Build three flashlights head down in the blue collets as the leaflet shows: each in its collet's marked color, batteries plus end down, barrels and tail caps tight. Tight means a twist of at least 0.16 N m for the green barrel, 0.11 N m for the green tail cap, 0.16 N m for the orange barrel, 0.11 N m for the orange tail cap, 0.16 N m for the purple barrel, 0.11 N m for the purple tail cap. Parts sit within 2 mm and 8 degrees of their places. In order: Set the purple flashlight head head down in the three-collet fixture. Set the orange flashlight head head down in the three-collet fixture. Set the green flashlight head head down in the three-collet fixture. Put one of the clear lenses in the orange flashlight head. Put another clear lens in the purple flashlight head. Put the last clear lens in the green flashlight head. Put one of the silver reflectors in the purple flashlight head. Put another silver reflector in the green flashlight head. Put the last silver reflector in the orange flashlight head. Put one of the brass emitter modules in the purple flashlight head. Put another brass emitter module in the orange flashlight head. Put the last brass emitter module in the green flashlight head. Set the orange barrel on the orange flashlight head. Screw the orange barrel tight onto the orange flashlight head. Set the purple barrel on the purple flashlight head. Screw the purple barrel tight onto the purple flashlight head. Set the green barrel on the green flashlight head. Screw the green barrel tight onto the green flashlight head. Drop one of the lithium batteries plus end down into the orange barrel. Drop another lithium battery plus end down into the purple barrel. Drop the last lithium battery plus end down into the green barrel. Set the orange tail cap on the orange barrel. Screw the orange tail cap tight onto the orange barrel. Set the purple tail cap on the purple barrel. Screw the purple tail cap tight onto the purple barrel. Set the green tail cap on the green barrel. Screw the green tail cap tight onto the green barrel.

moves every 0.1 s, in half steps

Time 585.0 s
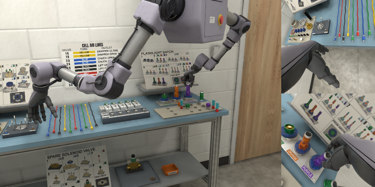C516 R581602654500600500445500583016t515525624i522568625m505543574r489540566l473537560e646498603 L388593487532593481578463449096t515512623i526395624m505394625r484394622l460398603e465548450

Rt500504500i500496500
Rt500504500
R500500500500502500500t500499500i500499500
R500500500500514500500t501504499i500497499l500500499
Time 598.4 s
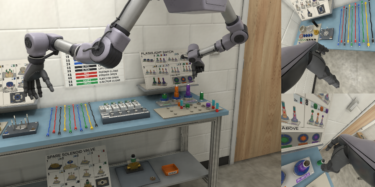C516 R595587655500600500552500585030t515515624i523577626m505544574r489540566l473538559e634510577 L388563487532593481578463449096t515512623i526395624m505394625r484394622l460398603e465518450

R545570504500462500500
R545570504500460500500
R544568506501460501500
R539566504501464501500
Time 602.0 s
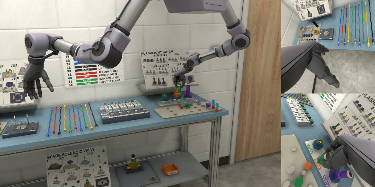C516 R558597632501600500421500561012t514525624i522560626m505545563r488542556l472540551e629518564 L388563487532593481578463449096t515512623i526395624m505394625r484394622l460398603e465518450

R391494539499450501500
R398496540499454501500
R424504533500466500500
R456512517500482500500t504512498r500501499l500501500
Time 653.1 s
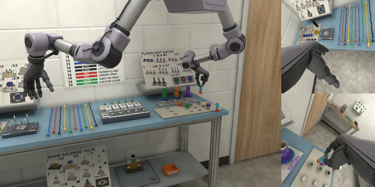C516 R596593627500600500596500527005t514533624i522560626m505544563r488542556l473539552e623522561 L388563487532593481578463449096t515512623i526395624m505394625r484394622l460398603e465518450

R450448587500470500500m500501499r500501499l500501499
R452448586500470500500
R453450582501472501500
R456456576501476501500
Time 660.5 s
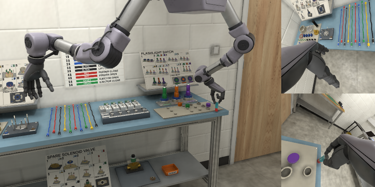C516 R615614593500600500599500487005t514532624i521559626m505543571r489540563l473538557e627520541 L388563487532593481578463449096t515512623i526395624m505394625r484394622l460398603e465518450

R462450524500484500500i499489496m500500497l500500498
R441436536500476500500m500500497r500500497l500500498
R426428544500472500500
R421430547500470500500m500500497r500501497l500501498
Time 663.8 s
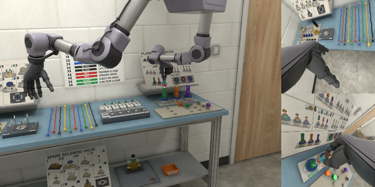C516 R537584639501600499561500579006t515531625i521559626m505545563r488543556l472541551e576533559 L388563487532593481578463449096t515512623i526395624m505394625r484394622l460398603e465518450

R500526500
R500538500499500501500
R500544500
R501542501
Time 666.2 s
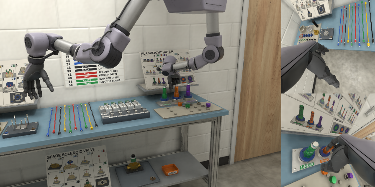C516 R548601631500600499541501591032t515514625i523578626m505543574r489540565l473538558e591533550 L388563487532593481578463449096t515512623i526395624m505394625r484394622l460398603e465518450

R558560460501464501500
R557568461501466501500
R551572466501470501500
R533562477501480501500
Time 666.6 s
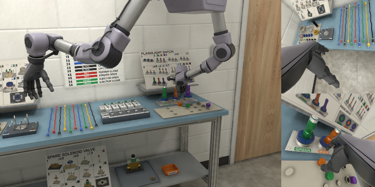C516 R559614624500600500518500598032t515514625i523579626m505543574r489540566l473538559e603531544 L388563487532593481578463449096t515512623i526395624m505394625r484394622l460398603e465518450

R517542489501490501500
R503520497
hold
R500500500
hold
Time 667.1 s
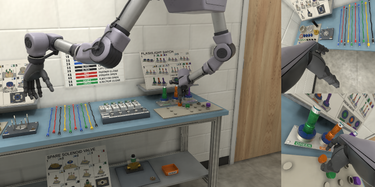C516 R561620622500600501514500599032t515514625i523579626m505543574r489540566l473538559e604530545 L388563487532593481578463449096t515512623i526395624m505394625r484394622l460398603e465518450

R500502500t500502500i500498500
R501512501t500505500i500495500
R501520501t500505500
R500526500t500505500i500495500
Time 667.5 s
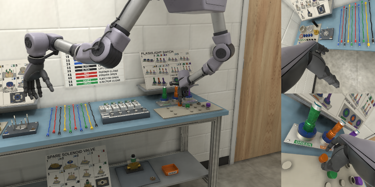C516 R562622623500600500514500599027t515518625i523575626m505543574r489540566l473538559e603531545 L388563487532593481578463449096t515512623i526395624m505394625r484394622l460398603e465518450

R500524500497500500500t500505500i500495500
R499516499t500505500i500495500
R500506500500500500500t500505500i500495500
Rt500505500i500495500
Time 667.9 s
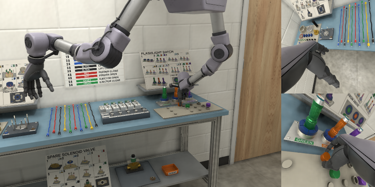C516 R562626622500600500514500599017t515524625i522568626m505543574r489540566l473538559e601531547 L388563487532593481578463449096t515512623i526395624m505394625r484394622l460398603e465518450

Rt500506500i500495500
Rt500506500i500495500
Rt501505499i500496499
Rt501508497i499492497m500500497r500500498l500500499
R501498501t501512496i499488496r500500497l500500497
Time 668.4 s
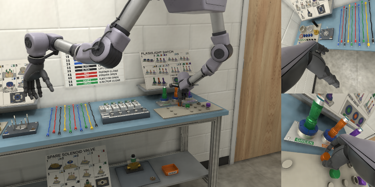C516 R562626622500600500514500599013t515527625i522566626m505543574r489540565l473538559e601531547 L388563487532593481578463449096t515512623i526395624m505394625r484394622l460398603e465518450

R500486503500496500500m500500497r500500497
R500468508500488500500t502512497m500500497r500500497l500500498
R499448517500474500500m500500497r500500497l500500498
R498432524500460500500m500500497r500500497l500500498
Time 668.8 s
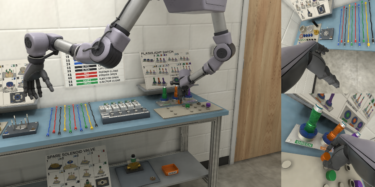C516 R561620624500600500505500600012t514527624i522565625m505544569r489540561l473538555e606530546 L388563487532593481578463449096t515512623i526395624m505394625r484394622l460398603e465518450

R498422527500450500500
R498422530500448500500m500500497r500501497l500501498
R498430530500448500500
R495438530500446500500m500500497r500501498l500501498
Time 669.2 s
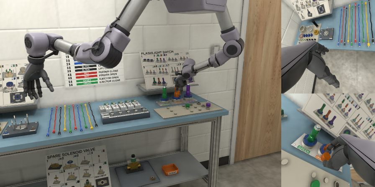C516 R561606629500600500475500597012t514527624i522565625m505544566r488541558l473539553e619525551 L388563487532593481578463449096t515512623i526395624m505394625r484394622l460398603e465518450

R496450528500446500500
R495456530500446500500t503512497m500501498r500501499l500501498
R496460531499448501500
R496464531499446501500
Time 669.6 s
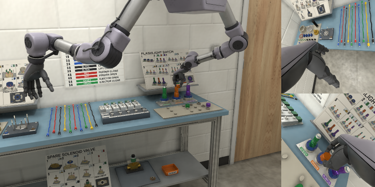C516 R560595635500600500437500578013t514527624i522566625m505544563r488542556l472540551e629518563 L388563487532593481578463449096t515512623i526395624m505394625r484394622l460398603e465518450

R498470530500446500500
R498476530500446500500
R498484530499448501500
R498492530499448501500
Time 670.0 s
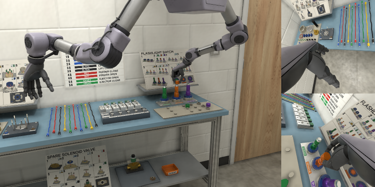C516 R559590641500600500415500553013t514527624i522566625m505545563r488542556l472540551e634510578 L388563487532593481578463449096t515512623i526395624m505394625r484394622l460398603e465518450

R498496530500448500500
R496500528500452500500
R498506521499464501500
R498512513499478501500
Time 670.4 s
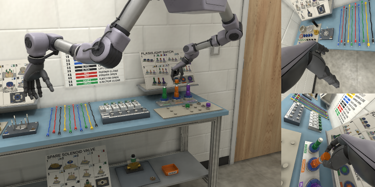C516 R558590647500600500402500519013t514527624i522566625m505545563r488542556l472540551e631506589 L388563487532593481578463449096t515512623i526395624m505394625r484394622l460398603e465518450

R500512503
R499506501500496500500
hold
hold
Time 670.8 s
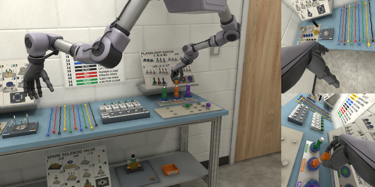C516 R558592647500600500401500514013t514527624i522566625m505545563r488542556l472540551e629507590 L388563487532593481578463449096t515512623i526395624m505394625r484394622l460398603e465518450

R501502499499500501500
R501504499497500503500
R501504499498500504500
R501504499498500504500
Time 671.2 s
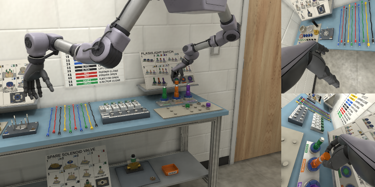C516 R558592647498600499401498514013t514527624i522566625m505545563r488542556l472540551e629507591 L388563487532593481578463449096t515512623i526395624m505394625r484394622l460398603e465518450

R501506499
R501506501t504511497i499488496r500501499
R500512500
R500518500
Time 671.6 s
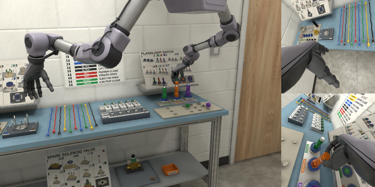C516 R559593647497600499401497514013t515527624i522565625m505545563r488543556l472540551e628508590 L388563487532593481578463449096t515512623i526395624m505394625r484394622l460398603e465518450

R499514499
Rt501512497i499489497
hold
hold
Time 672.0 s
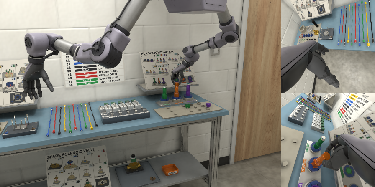C516 R558595647497600498401497514013t516527624i522565625m505545563r488543555l472540551e627509590 L388563487532593481578463449096t515512623i526395624m505394625r484394622l460398603e465518450

R501502499500522500500
R503502500499544499500
R503502497499564499500
R501502499501576499500
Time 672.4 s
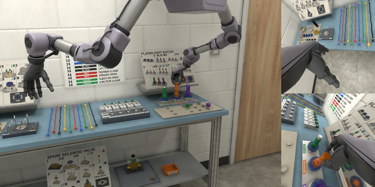C516 R559595647498600498408498538013t515527624i522565625m505545563r488543555l472540551e629511584 L388563487532593481578463449096t515512623i526395624m505394625r484394622l460398603e465518450

R502502496503586500500
R502502496503588500500
R500502497503590500500
R499502496501598499500
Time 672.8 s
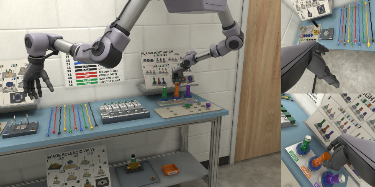C516 R559595647497600500445498584013t515527624i522565625m505545563r488543555l472540551e625519569 L388563487532593481578463449096t515512623i526395624m505394625r484394622l460398603e465518450

R499502496501606499500
R499502496501610499500
R499502496501610499500
R497502497500610497500
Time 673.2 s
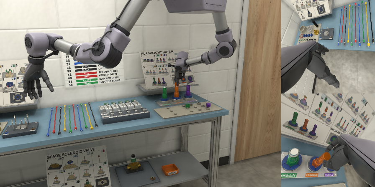C516 R559595646498600502507498600013t515527624i522565625m505545563r488543555l472540551e609528561 L388563487532593481578463449096t515512623i526395624m505394625r484394622l460398603e465518450

R496500496500610497500
R494500497500612497500
R496502496500612497500
R496500498499610496500
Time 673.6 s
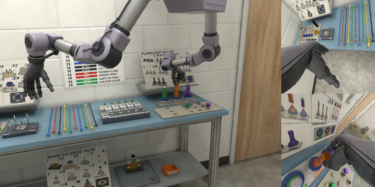C516 R559596646500600503580498560013t515527624i522565625m505545563r488543555l472540551e589532566 L388563487532593481578463449096t515512623i526395624m505394625r484394622l460398603e465518450

R496500498497612497500
R494500500499610499500
R494500500499604499500
R497500500497586497500
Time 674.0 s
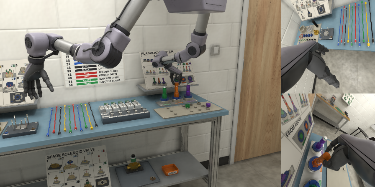C516 R558596646502600502599498488013t515527624i522565625m505545563r488543555l472540551e573528580 L388563487532593481578463449096t515512623i526395624m505394625r484394622l460398603e465518450

R497500500497564497500
R499500499499536499500
hold
hold
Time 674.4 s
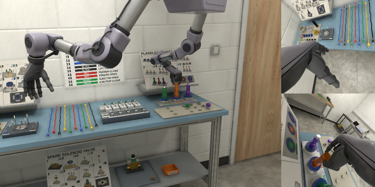C516 R558596645504600501591497459013t515527624i522565625m505545563r488543555l472540551e569525587 L388563487532593481578463449096t515512623i526395624m505394625r484394622l460398603e465518450

hold
R500500500499498501500t503509498i499491497
Rt501503499i500497499
R500500500500498500500t500499500i500501500
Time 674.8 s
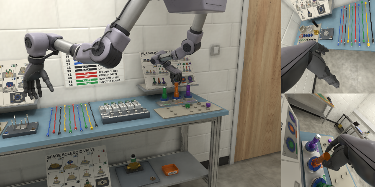C516 R558595645503600500592497460014t515527624i522566625m505545563r488543555l472540551e569525587 L388563487532593481578463449096t515512623i526395624m505394625r484394622l460398603e465518450

R500500500500496500500
R500502500500480500500t500499500i500501500
R500502500500458500500t500499500
R501502499501430501500t500497500i500503500
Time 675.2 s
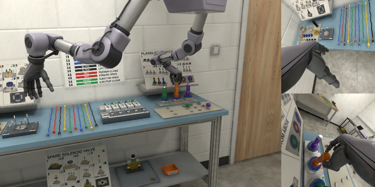C516 R558596646503600501596497474016t515525624i522568625m505545563r488543555l472540551e570526584 L388563487532593481578463449096t515512623i526395624m505394625r484394622l460398603e465518450

R504500499501408501500t500496500i500505500m500499503r500499503l500499502
R506500497500392500500t500496500m500500506r500498506l501498505
R504500499500390500500m500500506r500498507l501498505
R504500502501388501500m500500506r500499506l500499505
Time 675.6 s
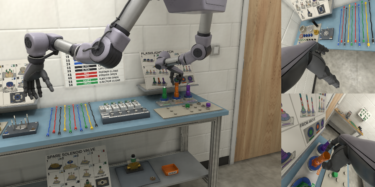C516 R558596645502600501591498542022t515521624i523573625m505544569r489541561l473538555e583531570 L388563487532593481578463449096t515512623i526395624m505394625r484394622l460398603e465518450

R506500503501388501500m500499505r500499504l500500504
R506500503501390501500
R504498504500390503500m500500502r500500502
R503500503500390503500l500500501
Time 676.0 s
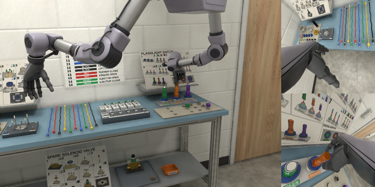C516 R559596646501600501534498594023t515520624i523573625m505543574r489540565l473538559e603530561 L388563487532593481578463449096t515512623i526395624m505394625r484394622l460398603e465518450

R501498504500390503500
R501500504500388503500
R500498506500392503500
R498498504500396503500
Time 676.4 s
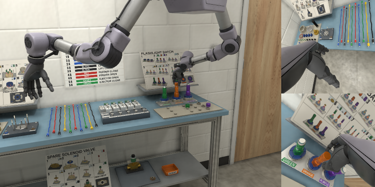C516 R559596646500600501458499591023t515520624i523573625m505544574r489540566l473538560e621522567 L388563487532593481578463449096t515512623i526395624m505394625r484394622l460398603e465518450

R498496504500408503500
R498498504499412501500
R498498504499414501500
R497498503497414503500
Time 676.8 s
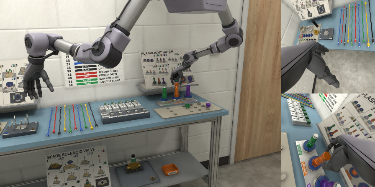C516 R559596647500600501412500548023t515520624i523573625m505544574r489540566l473538560e628514580 L388563487532593481578463449096t515512623i526395624m505394625r484394622l460398603e465518450

R497498503497410500500
R494496503499406501500
R493494501497400503500
R494494500496394501500
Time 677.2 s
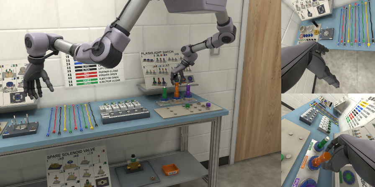C516 R559596647500600501401500485023t515520624i523573625m505544574r489540566l473538560e621510593 L388563487532593481578463449096t515512623i526395624m505394625r484394622l460398603e465518451

R493496498497390500500
R493496498497388500500
R496498496497390500500
R494496497499386499500
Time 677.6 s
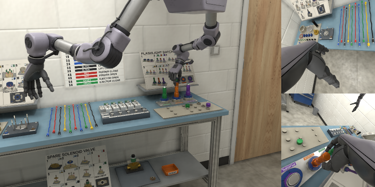C516 R558596647499600500441500419023t515520624i523573625m505544574r489540566l473538560e598515602 L388563487532593481578463449096t515512623i526395624m505394625r484394622l460398603e465518450

R496498496500390497500
R497498494500392497500
R499496496497406497500
R499496496499424496500
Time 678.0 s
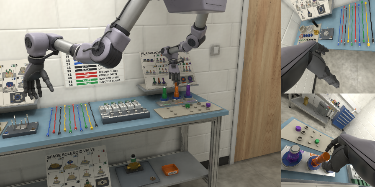C516 R558596646499600500511500401023t515520624i523573625m505544574r489540566l473538560e578516602 L388563487532593481578463449096t515512623i526395624m505394625r484394622l460398603e465518450

R499498499500454497500
R501500499500480497500
hold
hold
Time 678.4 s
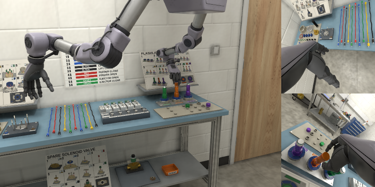C516 R558595646500600500531500405023t515520624i523573625m505544574r489540566l473538560e573517601 L388563487532593481578463449096t515512623i526395624m505394625r484394622l460398603e465518450

R499500499500500500500
R500500500t501503500i500497500
R501500501500502500500t500504500i499495500
Rt500504500
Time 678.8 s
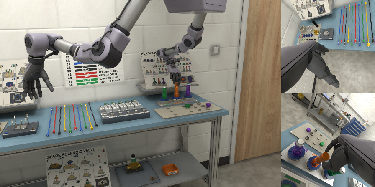C516 R558595646500600500530500405019t515523624i523570626m505544574r489540566l473538560e573517601 L388563487532593481578463449096t515512623i526395624m505394625r484394622l460398603e465518450

R501500501t500504500i500495500
Ri499495500
R500500500500504500500t500503500i500498500
R500500500500520500500t500502500i500497499
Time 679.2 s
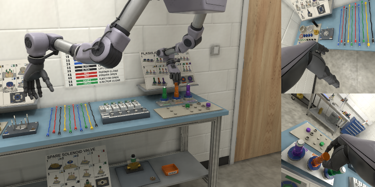C516 R558595646500600500530500405015t515525624i522566626m505544574r489540566l473538560e574517601 L388563487532593481578463449096t515512623i526395624m505394625r484394622l460398603e465518450

R501500501500542500500t501506499i500493498m500500498r500500498l500500498
R501500504500570500500t501510498i499489497m500500497r500500497
R501500504500594500500m500500497r500500497l500500497
R501500504500606500500t502511497i499489497m500500497r500500497
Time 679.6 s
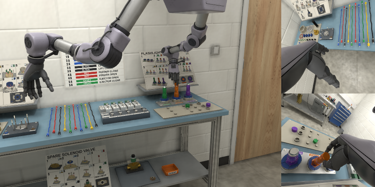C516 R558595647501600500484501401013t513527624i522565625m505544571r489540563l473538557e583516603 L388563487532593481578463449096t515512623i526395624m505394625r484394622l460398603e465518450

R503500503499608501500t503511497m500500497r500500497l500500498
R504500504500612503500i499489497m500500497r500500497l500500498
R506500503500610503500m500500497r500500497l500500498
R504500502501612501500
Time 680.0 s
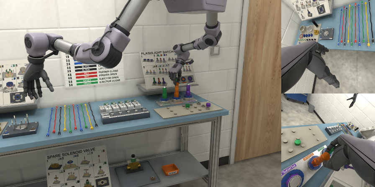C516 R558595647501600500420501439013t514527624i522565625m505544567r489540560l473538555e607513600 L388563487532593481578463449096t515512623i526395624m505394625r484394622l460398603e465518450

R504500502501612501500m500500497r500501497l500501498
R506502500501610501500
R507502499501604501500
R504502499501596501500t503511498m500501498r500501499l500501498
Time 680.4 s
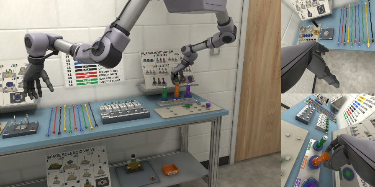C516 R559595648502600499400502502013t514527624i522565625m505544565r488541557l473539553e625510590 L388563487532593481578463449096t515512623i526395624m505394625r484394622l460398603e465518450

R503502497503592503500
R503500497504588502500
R503500494503588500500
R502502496503590500500
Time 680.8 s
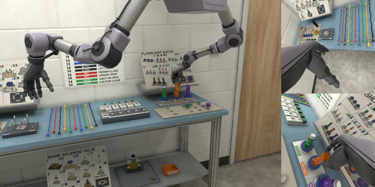C516 R560595647500600499426501567013t514527624i522565625m505545563r488542556l472539551e627516576 L388563487532593481578463449096t515512623i526395624m505394625r484394622l460398603e465518450

R502502496501596499500
R500502494501602499500
R499502496503610497500
R499502496503612497500
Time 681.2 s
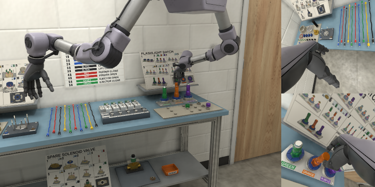C516 R560595647499600499487501599013t514527624i522565625m505545563r488542556l472539551e617525564 L388563487532593481578463449096t515512623i526395624m505394625r484394622l460398603e465518450

R499502496500614497500
R499502496500612497500
R497502494500612497500
R497502494500612497500
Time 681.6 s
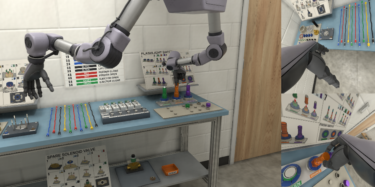C516 R560595646499600500552501585013t514527624i522565625m505545563r488542556l472539551e597531564 L388563487532593481578463449096t515512623i526395624m505394625r484394622l460398603e465518450

R496500496499614496500
R494500497497608497500
R494500497497608497500
R496500498497608497500t504511497r500501500l500501500
